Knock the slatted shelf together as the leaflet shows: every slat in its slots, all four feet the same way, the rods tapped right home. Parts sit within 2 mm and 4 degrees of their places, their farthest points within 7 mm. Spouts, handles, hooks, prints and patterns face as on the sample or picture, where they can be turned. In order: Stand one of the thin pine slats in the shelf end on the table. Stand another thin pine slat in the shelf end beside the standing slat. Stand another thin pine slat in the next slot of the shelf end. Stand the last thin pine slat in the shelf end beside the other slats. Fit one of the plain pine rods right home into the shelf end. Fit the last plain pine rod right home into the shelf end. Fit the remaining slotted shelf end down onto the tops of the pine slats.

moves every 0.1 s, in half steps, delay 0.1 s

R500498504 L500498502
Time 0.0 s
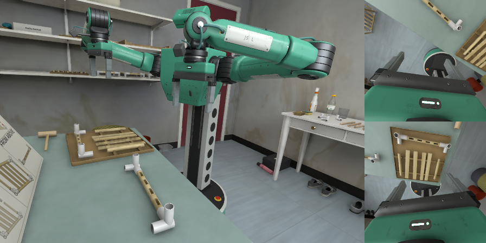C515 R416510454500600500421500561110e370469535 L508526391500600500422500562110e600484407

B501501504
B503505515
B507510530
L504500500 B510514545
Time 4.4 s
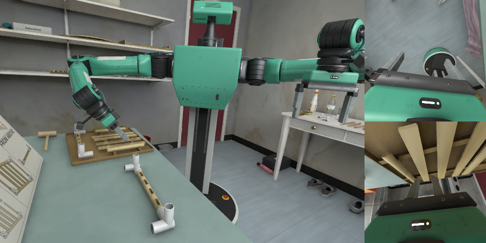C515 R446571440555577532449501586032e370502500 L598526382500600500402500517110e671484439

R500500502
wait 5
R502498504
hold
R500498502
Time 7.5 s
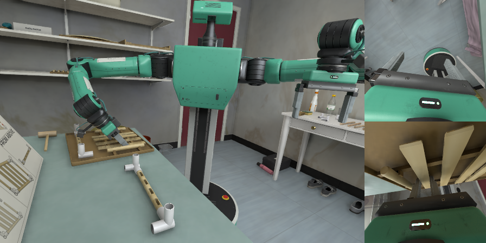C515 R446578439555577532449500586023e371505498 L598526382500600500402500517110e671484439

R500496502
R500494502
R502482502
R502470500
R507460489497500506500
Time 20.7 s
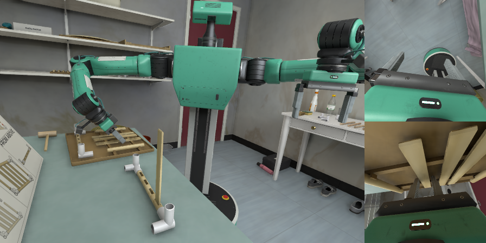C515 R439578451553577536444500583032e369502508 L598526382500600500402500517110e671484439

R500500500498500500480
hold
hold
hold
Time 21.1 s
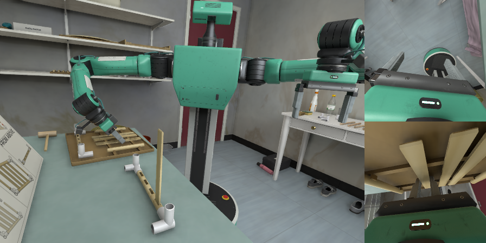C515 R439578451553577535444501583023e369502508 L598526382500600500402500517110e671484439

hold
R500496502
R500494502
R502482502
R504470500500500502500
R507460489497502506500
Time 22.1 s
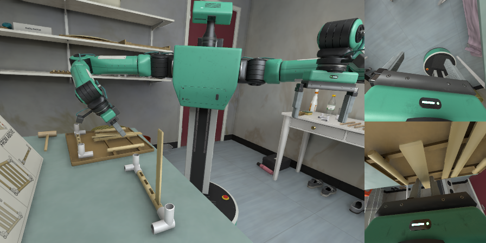C515 R442568445546583531444500583023e369500505 L598526382500600500402500517110e671484439

R541466426479502532500e521484411
R541466424479502534500e529482403
R541466424479502534500
R541466424479502532500
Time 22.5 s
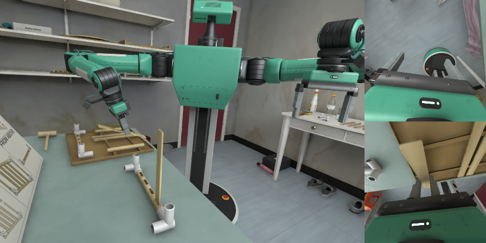C515 R451561429524595518445498584023e373496487 L598526382500600500402500517110e671483439

R541466424479502532500
R541472424477502534500
R541478426477502534500
R541484424479502532500e571470409
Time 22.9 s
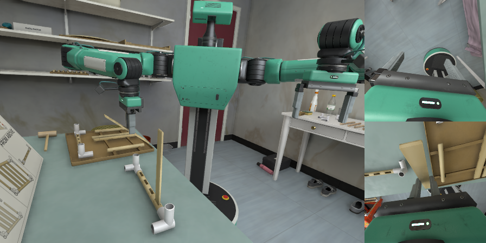C515 R459554412500600502447498585023e384491465 L598526382500600500402500517110e671484439

R539488424479502532500
R539492426479502534500
R541492426479502534500
R541492424477500534500
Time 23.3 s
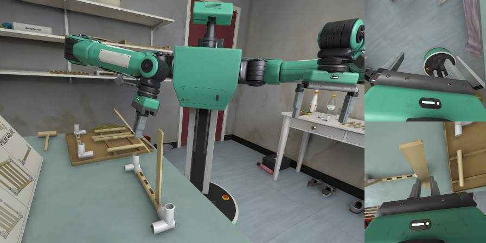C515 R468552395475596488449498586023e401485446 L598526382500600500402500517110e671484439

R539492426479500532500
R539490426479502532500
R539490426479502532500
R537494432479500532500
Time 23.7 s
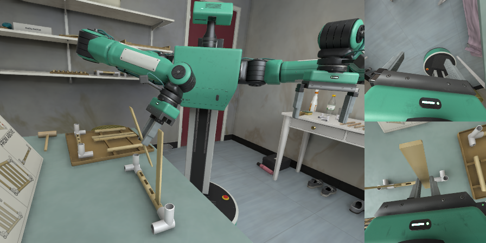C515 R477550378452584474451498587023e422482432 L598526382500600500402500517110e671484439

R536496436481500530500
R527498449484500524500
R519504466489500515500
R508508483495500509500
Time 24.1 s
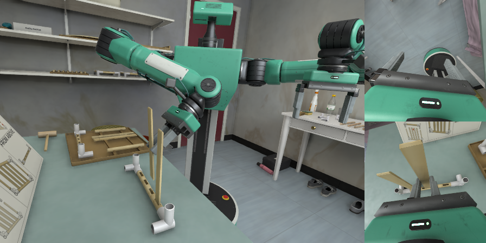C515 R486549364435567465452500588023e442482424 L598526382500600500402500517110e671484439

R501510494
R498508500
R498506502
hold
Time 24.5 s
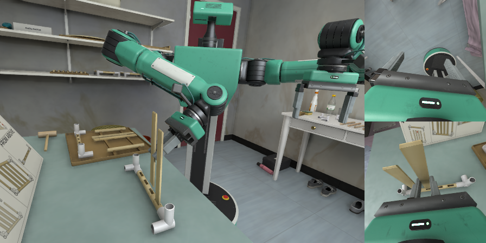C515 R487552361432564463452500588023e446484423 L598526382500600500402500517110e671484439

hold
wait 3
R496498502
hold
hold
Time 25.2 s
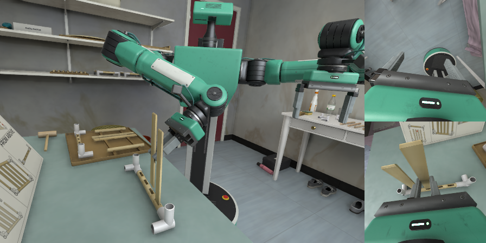C515 R487552361432564463452500588023e446484423 L598526382500600500402500517110e671484439

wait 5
R498500502
R498506502
R496514502
R496518502500498500500
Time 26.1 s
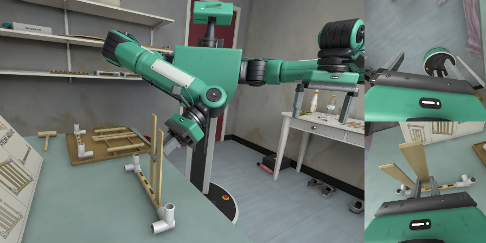C515 R487553361432564463452500588023e446484422 L598526382500600500402500517110e671484439

R498518502
R498520504500498498500
R500522504
R498522502502500498500
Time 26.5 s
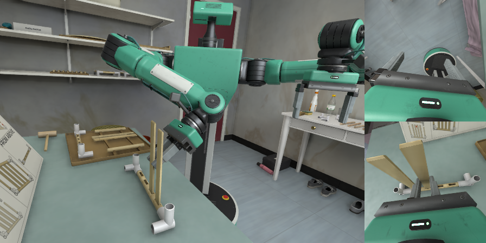C515 R486558361433564462451500587023e446487422 L598526382500600500402500517110e671484439

R498522502
R498516502502500496500
R498518502
hold
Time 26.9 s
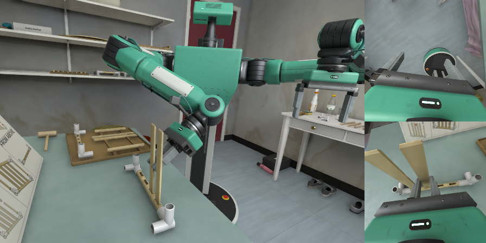C515 R486559361433564462451500587023e446488422 L598526382500600500402500517110e671484439

hold
R498516502
R498514502502500496500
R498508502502500498500
R498504502
R498500502500500498500
hold
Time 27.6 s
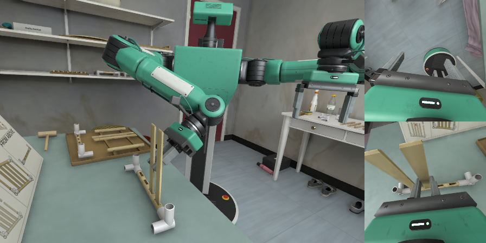C515 R486559361433564463451500587023e446488422 L598526382500600500402500517110e671484439

hold
R498500502500498500500
hold
hold
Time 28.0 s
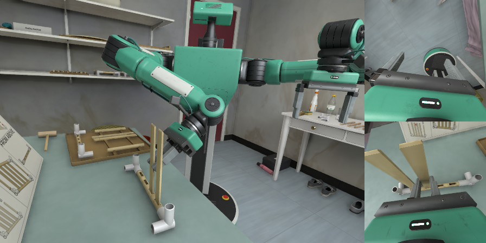C515 R486559361433564462451500587023e446488422 L598526382500600500402500517110e671484439

hold
hold
R496500502502500498510
R496500502502500498509
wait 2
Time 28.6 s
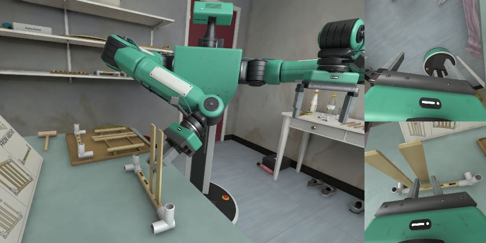C515 R486559361434565463451500587032e446488422 L598526382500600500402500517110e671484439

R500496502
hold
R502496504
R511494509
R520488516
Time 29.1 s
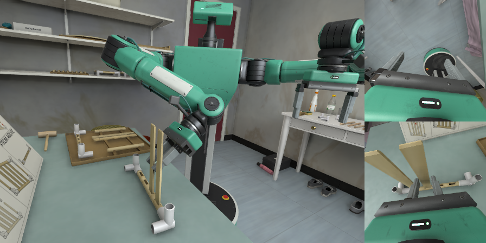C515 R487559361434565463451500587032e446488422 L598526382500600500402500517110e671484439

R525484528502500498500
R524482540504502496500
R501484554511504489500e482470506
R476490567518504482500e451464515
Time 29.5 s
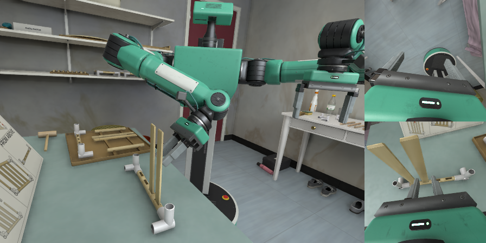C515 R492556367435566464451500587032e447486422 L598526382500600500402500517110e671484439

R455494577522506478500e422480524
R444498584526508475500
R438494587527508473500
R438496589527508473500
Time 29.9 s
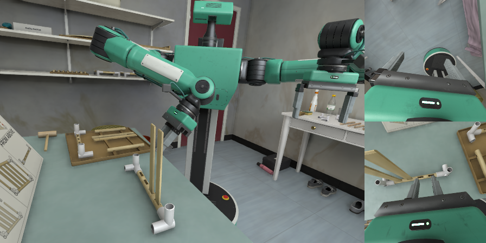C515 R484555382444580477454493589032e432481427 L598526382500600500402500517110e671484439

R440496588527508473500
R440494588527508473500
R438494589527508473500
R440496588529508473500
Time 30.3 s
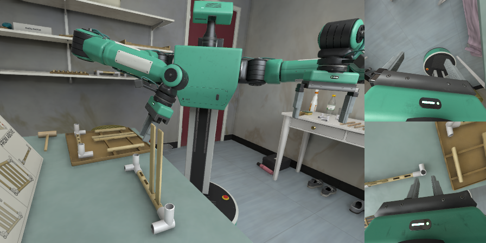C515 R472554401461592497456485589032e409482439 L598526382500600500402500517110e671484439

R440500588529508473500
R440502588527508473500
R440508586528508475500
R442514586527508473500e433520593
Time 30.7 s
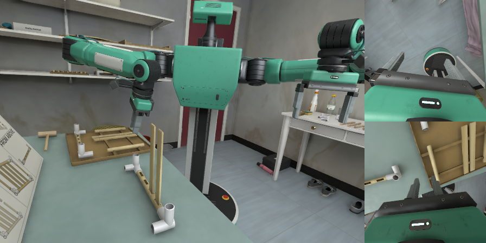C515 R459553419480596518457475587032e390486457 L598526382500600500402500517110e671484439

R444518586527506473500
R442516586528506475500
R442516586528508475500
R442516586527508473500 L500498502
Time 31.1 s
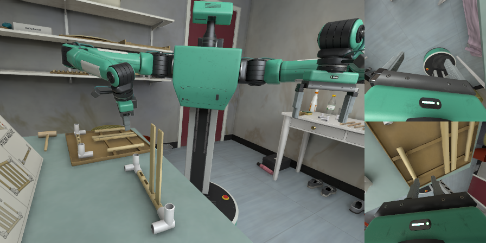C515 R447557437500593537456467583032e377491478 L598526382500600500402500517110e671484439

R444516586527508473500
R444516584528506475500
R446514580526506477500
R451514571522506480500
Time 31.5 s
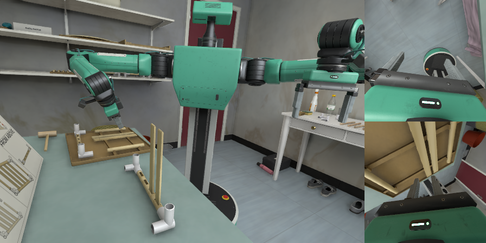C515 R434561456521581555453459578032e370495500 L598526382500600500402500517110e671484439

R463514556519504484500
R475512537513502489500
R488512519
R497514508502500498500
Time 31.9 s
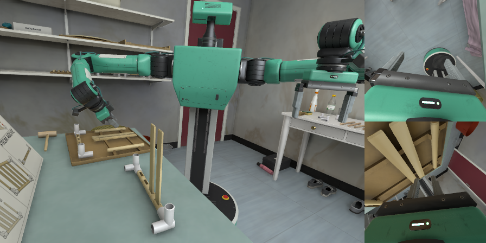C515 R426564468532570564450455574032e368497512 L598526382500600500402500517110e671484439

R500510502
R500506500
R502504502
R502502502
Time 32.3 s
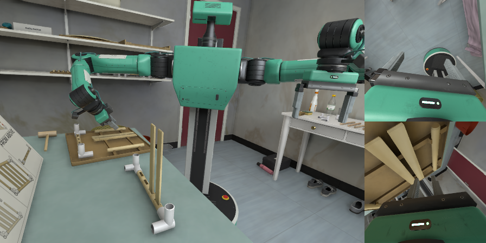C515 R425566468533569565449455574032e368498512 L598526382500600500402500517110e671484439

hold
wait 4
R502498500
hold
hold
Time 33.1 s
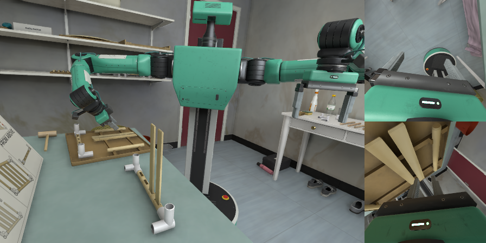C515 R425567468533569565449455574032e368498512 L598526382500600500402500517110e671484439

hold
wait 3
R500504502e499494494
R500508502500500502500
R500516500
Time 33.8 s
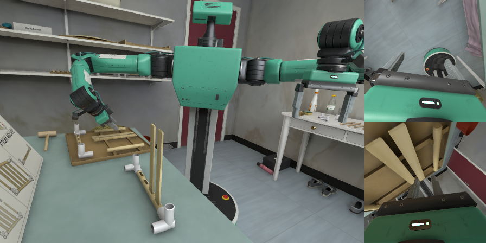C515 R425567468533569565449455573032e368497512 L598526382500600500402500517110e671484439

R498524500
R498526502
R500520502
R500512502
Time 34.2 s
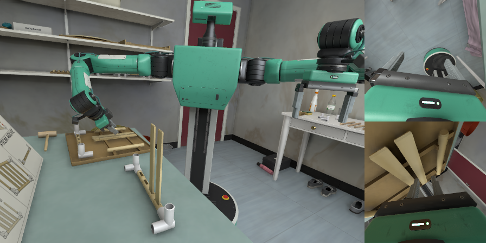C515 R425572468533569565450455573032e368498510 L598526382500600500402500517110e671484439

R500506500
hold
R502498500
R506498497
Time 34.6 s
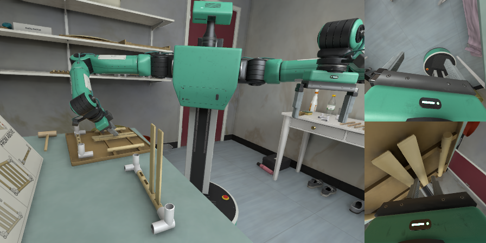C515 R425574468533569565450455573032e368498509 L598526382500600500402500517110e671484439

R507498493
hold
R502498498
hold
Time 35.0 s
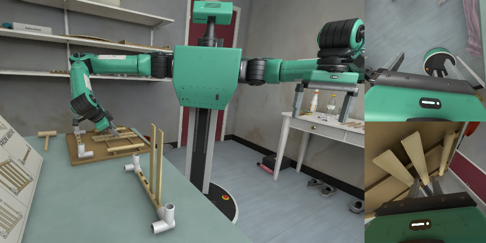C515 R426574467532569565450455573032e369499508 L598526382500600500402500517110e671484439

R500496502
R500490502
R500482502
R500478504496500498500
